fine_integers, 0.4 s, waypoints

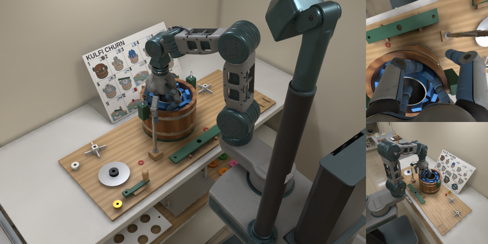R 506 122 160, 0 0 -100, 81 59 0, 36, tips 0 -27 155, 70 0 158, 0 28 157, -71 0 157. Base. Camera -372 686 1039, 59 -44 -68, -60 -80 0
50639,12208,15982,14198,28003,7,3595,0,-2683,15506,6971,0,15789,0,2812,15667,-7055,0,15724,0,0,0

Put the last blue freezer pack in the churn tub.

50654,12216,15971,14197,28000,9,5386,0,-3655,15656,6946,0,15800,0,3737,15702,-6981,0,15777,9,1,2
